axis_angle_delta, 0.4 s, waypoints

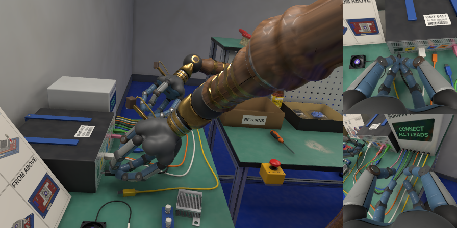R 672 -433 59, 63 54 -56, -18 -59 -78, 36, tips 0 -28 179, 28 0 179, 0 27 179, -27 0 179. L 769 -72 57, 69 -12 -71, 37 -78 50, 6, tips 0 13 179, 13 0 179, 0 -13 179, -13 0 179. Camera 745 492 454, -15 -91 -39, -99 13 8

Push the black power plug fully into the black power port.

right position: 0.0 0.0 0.0; thumb: 0.0 0.0 0.0; index: 0.0 0.0 0.0; middle: 0.0 0.0 0.0; ring: 0.0 0.0 0.0
left position: 0.1 -0.1 0.1; rotation: -0.21 -0.62 0.76 0.7; gripper: 0.0; thumb: 0.0 -0.1 0.0; index: -0.1 0.0 0.0; middle: -0.5 0.7 -0.5; ring: 0.9 -0.6 -0.5
